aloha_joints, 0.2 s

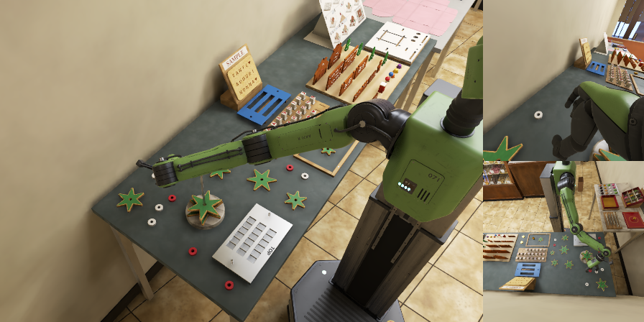R joints 25 48 50 -96 139, 365 -700 122, 14 -40 -91, -94 -33 0, 40, tips 15 9 116, 15 84 117, 6 44 74, -10 40 66. Torso joints 830. Base. Camera 792 62 1159, -48 -44 -76, -69 73 1
[0.439, 0.842, 0.879, -1.680, 2.432, 0.42, 0.015, 0.009, 0.116, 0.015, 0.084, 0.117, 0.006, 0.044, 0.074, -0.010, 0.040, 0.066, 0.830, 0.000, 0.000, 0.000]

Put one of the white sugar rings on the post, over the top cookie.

[0.439, 0.842, 0.877, -1.679, 2.432, 0.42, 0.015, 0.010, 0.116, 0.014, 0.084, 0.117, 0.006, 0.044, 0.074, -0.010, 0.040, 0.065, 0.830, 0.000, 0.000, 0.085]
